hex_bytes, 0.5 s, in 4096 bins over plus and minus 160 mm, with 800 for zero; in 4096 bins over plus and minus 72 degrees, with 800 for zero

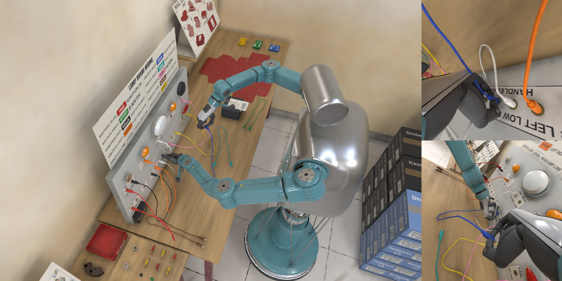R -21 1136 1033, 0 100 0, -85 0 -53, 0, tips 18 36 106, 19 56 107, 7 45 63. L -232 1229 930, -92 4 38, -29 -71 -64, 1, tips 17 -34 107, 19 -55 109, 6 -45 63. Base. Camera 1329, 0 77 64, 100 0 0

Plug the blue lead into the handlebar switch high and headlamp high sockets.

800800800800800800FFF8008008008008008008008008007FD7FC7F3800800800D867E09328777BF6C686B8008108707FC800800
